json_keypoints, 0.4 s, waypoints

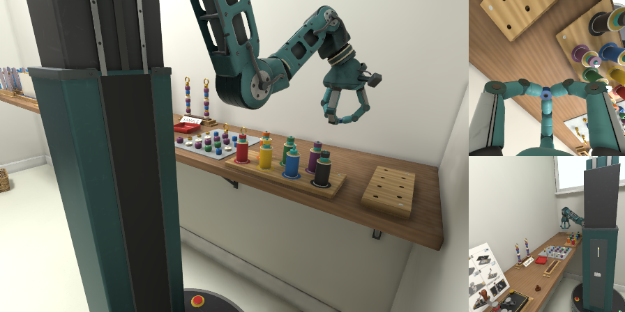R 256 383 123, 1 4 -100, -93 -37 -2, 15, tips 0 -17 136, 13 8 136, -13 7 136. Base. Camera 373 -322 278, -49 80 -36, 85 53 3
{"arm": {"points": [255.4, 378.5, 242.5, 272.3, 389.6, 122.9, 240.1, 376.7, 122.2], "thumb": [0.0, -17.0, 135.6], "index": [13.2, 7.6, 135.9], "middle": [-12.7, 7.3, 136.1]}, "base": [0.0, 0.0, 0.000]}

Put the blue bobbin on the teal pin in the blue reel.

{"arm": {"points": [210.4, 271.2, 241.4, 220.0, 275.3, 121.5, 200.6, 269.4, 121.4], "thumb": [0.0, -11.3, 131.8], "index": [4.2, 2.4, 129.5], "middle": [-2.7, 1.4, 129.3]}}
